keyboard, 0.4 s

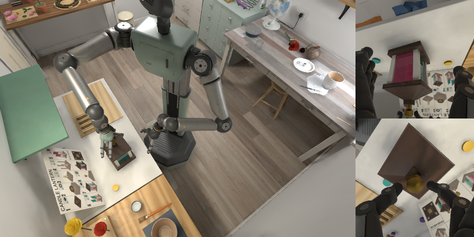R -358 1062 503, 1 100 1, -13 1 -99, 39, tips 0 -29 145, 23 102 130, 0 28 147, -23 103 129. L -163 1136 544, -48 86 -15, 24 -4 -97, 126, tips 0 76 145, 23 -74 147, 0 -74 147, -23 -74 147. Base. Camera 2105, 3 84 53, 100 -3 0

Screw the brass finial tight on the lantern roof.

R> d3 s1 q14
